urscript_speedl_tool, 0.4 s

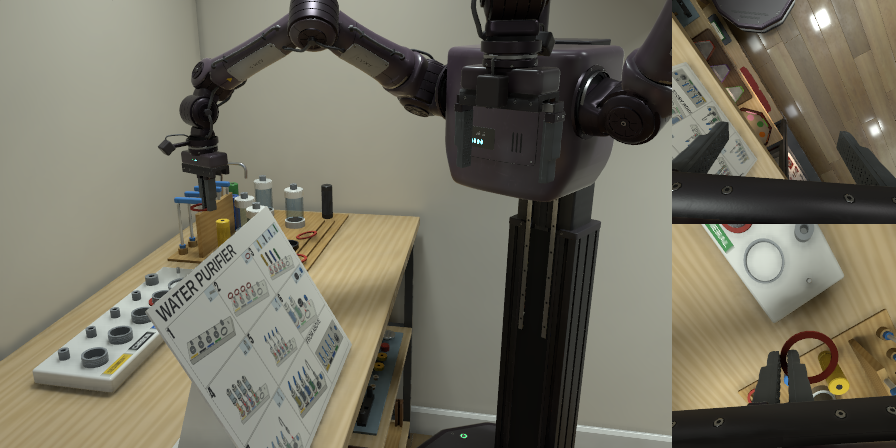R -292 399 1343, 2 100 -2, -74 3 67, 7. L 208 185 775, 0 100 0, 68 0 -73, 110. Base. Camera 1363, -1 32 95, 100 2 0

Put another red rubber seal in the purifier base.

speedl(in_tool([0.229, -0.087, 0.023, 0.01, 0.00, 0.00]), a=5) # right
rq_move(255) # right
speedl(in_tool([0.000, 0.000, 0.000, 0.00, 0.00, 0.00]), a=5) # left
rq_move(0) # left
set_base([0.000, 0.000, 0.000])
